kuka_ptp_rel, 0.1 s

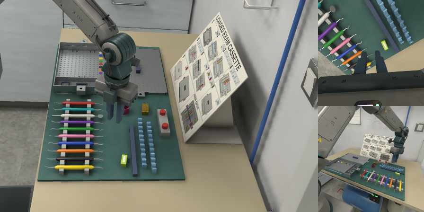R joints 10 37 -26 87 18 61 -98, 564 -254 146, 0 1 -100, 85 -52 -1, 18. Torso joints 579. Base. Camera 492 -1229 949, 16 78 -61, 99 -12 10

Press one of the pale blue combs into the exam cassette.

PTP_REL {A1 0.67, A2 2.51, A3 1.56, A4 -3.64, A5 -0.37, A6 0.77, A7 -2.52}
